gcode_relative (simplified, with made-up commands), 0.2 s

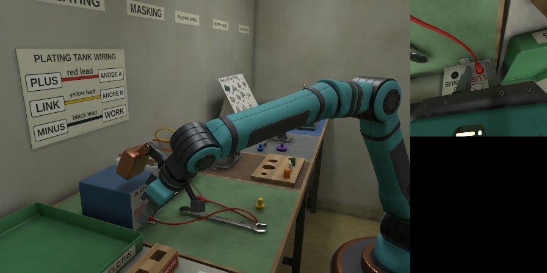R 683 715 40, 57 3 -82, -5 100 0, 30. Camera 263 1226 415, 44 -85 -27, -89 -46 0

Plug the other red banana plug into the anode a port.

G91 G1 X-14.9 Y-9.4 Z21.9 A-0.1 B-0.9 C-1.0 S30.2
